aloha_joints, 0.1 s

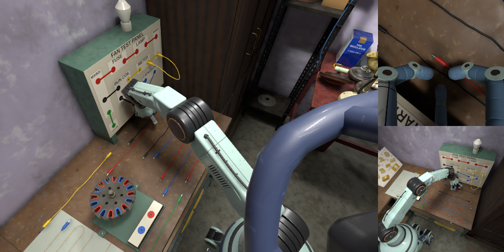R joints 21 52 57 -20 57 -101, 600 -323 58, 1 -36 -93, -1 93 -36, 26, tips 0 -21 132, 18 11 132, -19 10 133. Torso joints 265. Base. Camera 140 236 852, 26 -58 -77, -88 -46 5
[0.362, 0.906, 0.997, -0.345, 0.990, -1.758, 0.19, 0.000, -0.021, 0.132, 0.018, 0.011, 0.132, -0.019, 0.010, 0.133, 0.265, 0.000, 0.000, 0.000]

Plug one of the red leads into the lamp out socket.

[0.365, 0.938, 0.982, -0.344, 0.984, -1.757, 0.19, 0.000, -0.020, 0.132, 0.018, 0.010, 0.132, -0.018, 0.010, 0.133, 0.265, 0.000, 0.000, 0.001]
